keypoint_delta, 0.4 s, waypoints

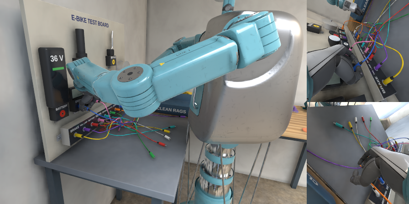R -22 348 1028, -9 94 32, -15 31 -94, 12, tips 17 28 106, 17 66 108, 6 43 74. L -274 265 690, -40 91 9, -21 0 -98, 0, tips 17 -36 105, 19 -56 109, 6 -44 63. Base. Camera 429, 1 30 95, 100 -4 0

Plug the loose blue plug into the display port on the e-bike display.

R500500500500499504499501496t501500500i500500500m500501499 L495493499t504478485i505523482m500500500 B500500500
